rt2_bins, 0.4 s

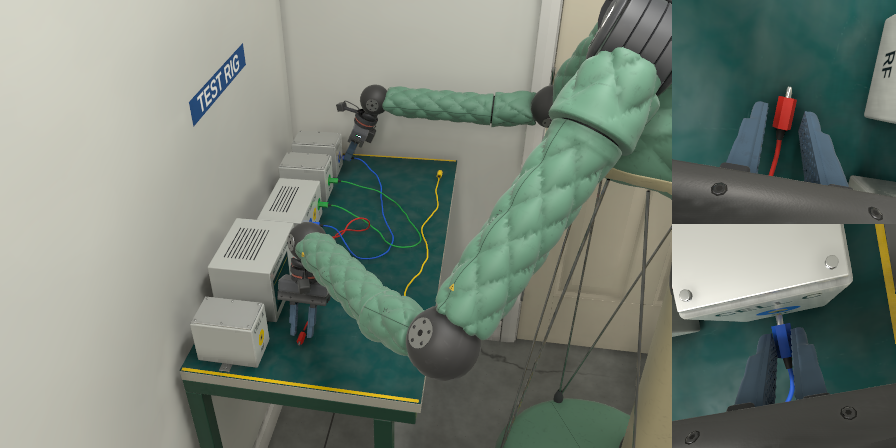R 882 -329 840, 40 12 -91, 27 -96 -1, 14. L 653 379 803, -7 39 -92, 97 24 3, 28. Base. Camera 23 1317 1878, 40 -72 -57, -89 -46 -5

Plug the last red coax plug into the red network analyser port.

0 139 131 129 128 128 128 255 127 129 125 128 126 128 255 128 128 128
